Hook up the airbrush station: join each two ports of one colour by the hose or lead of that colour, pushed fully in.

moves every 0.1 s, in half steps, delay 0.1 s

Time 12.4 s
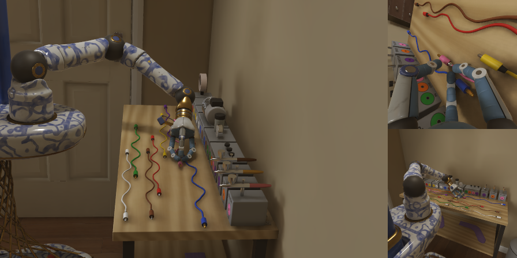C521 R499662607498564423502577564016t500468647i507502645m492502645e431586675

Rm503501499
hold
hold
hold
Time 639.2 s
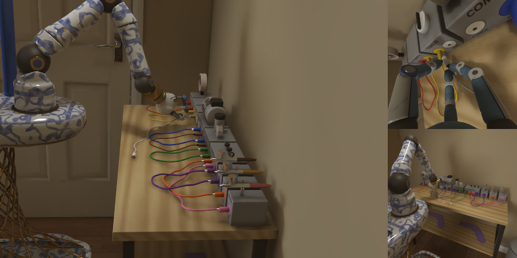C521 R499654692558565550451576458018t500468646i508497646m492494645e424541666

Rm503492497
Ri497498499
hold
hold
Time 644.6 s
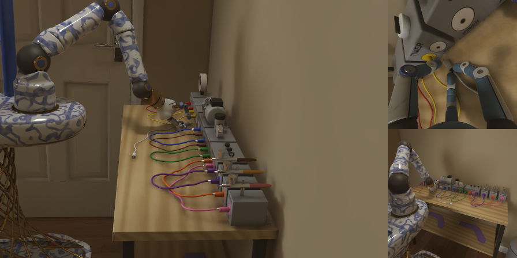C521 R502662695567564537444577469022t500468646i512503645m488503645e421550682

Ri486501499
Ri484502498m508500500
Ri483503495m513501498
Ri484504492m519501495
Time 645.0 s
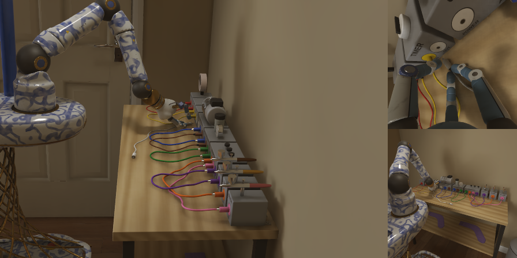C521 R502662694567564537444577469017t500468646i506502648m489503647e421550682

Ri489508494m523501490
Ri494512496m525502487
Ri495513496m523504488
hold
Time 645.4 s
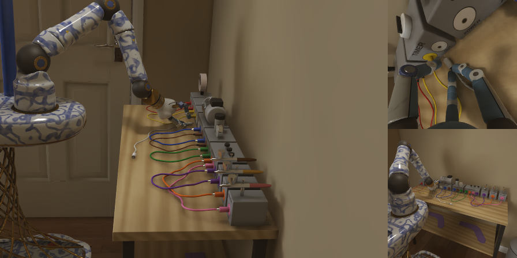C521 R502662695567564538444577469017t500468646i509505648m494505647e420550682

hold
hold
hold
R494490490
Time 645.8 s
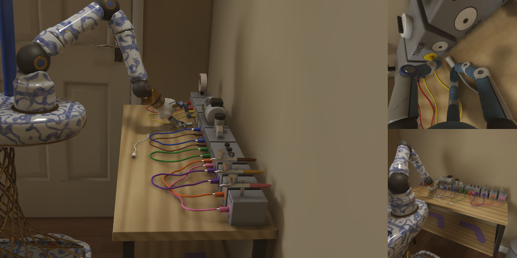C521 R502661695567564537444577469019t500468646i512506646m497506646e420549682

R490474490
R486466489i489505497m495492499
R484468488i489501497m490485499
R490482492i491499497m491485497
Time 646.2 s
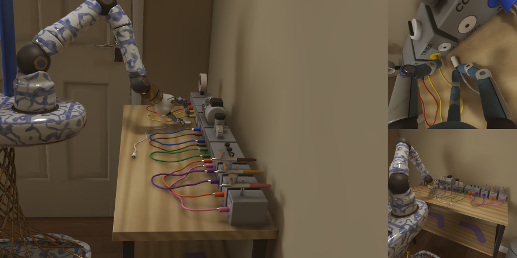C521 R500656694567564537444577469022t500468646i510514647m496506646e418545680

R497494495i498498499m496493498
Rm502503500
Rm504506502
Rm504506501
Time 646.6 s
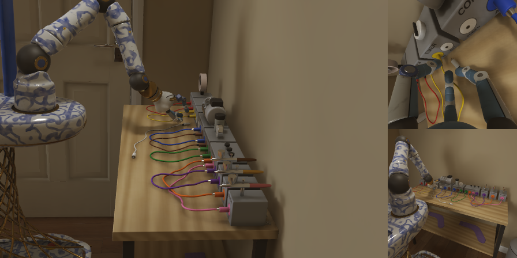C521 R499654693567564537444577469020t500468646i505513645m492498644e416542679

Rm502503501
Ri507494501m494505501
hold
Rm495504501
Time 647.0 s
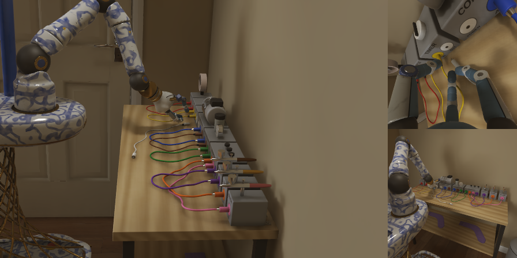C521 R499654693567564537444577469020t500468646i508509646m492504646e416542679

hold
hold
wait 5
R498522498500506500500
R500540498500510500500
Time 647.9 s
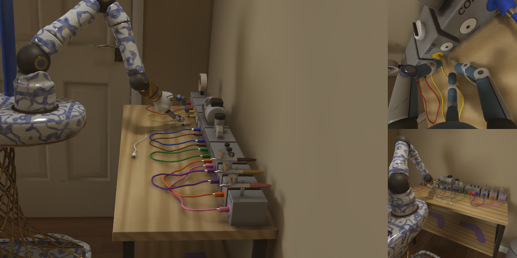C521 R499655693567564537444577469024t500468646i511507646m488507646e416542679

R500540498500508498500
R500528498
R498514498
R498506498
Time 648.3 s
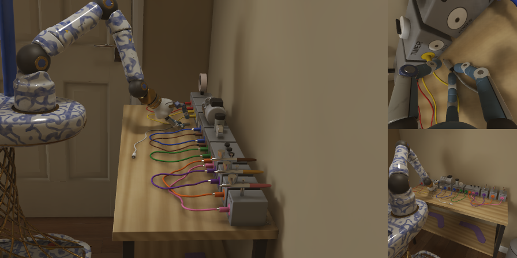C521 R499662694569564534443577472023t500468646i511505646m489506646e418549684

Ri501503501m499502501
Ri501505502m499503502
Ri493501501m507499501
Ri488499499m512497499
Ri487499499m512498499
